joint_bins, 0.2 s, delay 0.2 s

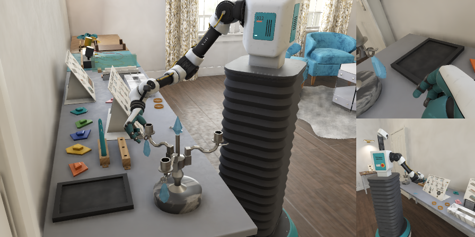R joints 2 35 86 76 -43 12, 489 -329 119, 19 73 -66, 96 -27 -1, 23, tips 15 20 124, 15 74 125, 6 43 74, -10 40 66, -22 39 60. Torso joints 447. Base. Camera 1388 365 697, -79 -47 -40, -51 86 0

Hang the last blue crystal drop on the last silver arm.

94 135 153 86 139 155 61 128 128 128 128 128 128 128 128 128 128 128 128 128 128 128 128 128 128 128
